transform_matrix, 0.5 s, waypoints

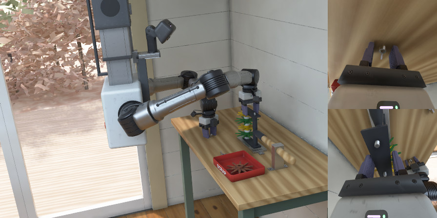R 594 -45 177, 0 0 -100, -98 -18 0, 46. L 415 110 17, 0 0 -100, 84 54 0, 40. Base. Camera 112 -1828 868, 4 94 -33, 99 -7 -10
right matrix: 0.177 -0.984 0.000 0.594 -0.984 -0.177 0.000 -0.045 0.000 0.000 -1.000 0.177; gripper: 0.046
left matrix: -0.536 0.844 -0.004 0.415 0.844 0.536 0.004 0.110 0.006 -0.001 -1.000 0.017; gripper: 0.040
base: 0.000 0.000 0.000

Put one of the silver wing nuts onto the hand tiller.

right matrix: 0.177 -0.984 0.000 0.593 -0.984 -0.177 0.001 -0.045 -0.001 0.000 -1.000 0.177; gripper: 0.056
left matrix: -0.536 0.844 -0.004 0.415 0.844 0.536 0.005 0.110 0.006 -0.001 -1.000 0.017; gripper: 0.000
